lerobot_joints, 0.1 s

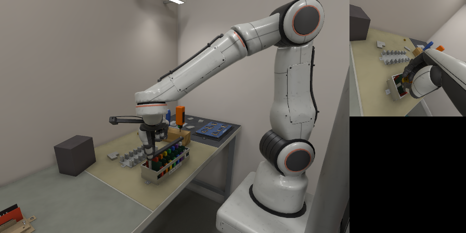R joints -44 1 123 -71 75 92, 487 189 133, 9 -8 -99, 74 -66 12, 13, tips 18 50 175, 34 84 177, 8 84 177, -14 61 79, -31 59 72. Torso joints 432. Base. Camera -31 611 494, 64 -71 -30, -74 -67 -1
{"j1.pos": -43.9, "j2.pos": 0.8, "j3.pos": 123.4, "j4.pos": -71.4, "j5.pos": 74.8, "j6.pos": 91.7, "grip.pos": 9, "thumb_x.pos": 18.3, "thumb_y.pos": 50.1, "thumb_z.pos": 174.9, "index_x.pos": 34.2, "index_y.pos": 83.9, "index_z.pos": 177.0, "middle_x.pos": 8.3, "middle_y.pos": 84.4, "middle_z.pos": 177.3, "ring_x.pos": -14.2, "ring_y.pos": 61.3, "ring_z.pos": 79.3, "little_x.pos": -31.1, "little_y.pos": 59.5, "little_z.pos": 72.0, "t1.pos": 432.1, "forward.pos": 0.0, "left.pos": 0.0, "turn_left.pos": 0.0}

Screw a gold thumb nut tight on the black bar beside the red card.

{"j1.pos": -44.2, "j2.pos": 5.1, "j3.pos": 118.3, "j4.pos": -70.8, "j5.pos": 83.4, "j6.pos": 94.2, "grip.pos": 0, "thumb_x.pos": 25.4, "thumb_y.pos": 69.6, "thumb_z.pos": 168.7, "index_x.pos": 31.4, "index_y.pos": 74.9, "index_z.pos": 174.2, "middle_x.pos": 8.1, "middle_y.pos": 73.1, "middle_z.pos": 172.5, "ring_x.pos": -14.4, "ring_y.pos": 61.8, "ring_z.pos": 79.0, "little_x.pos": -30.5, "little_y.pos": 59.4, "little_z.pos": 72.1, "t1.pos": 432.1, "forward.pos": -0.1, "left.pos": 0.1, "turn_left.pos": 0.0}
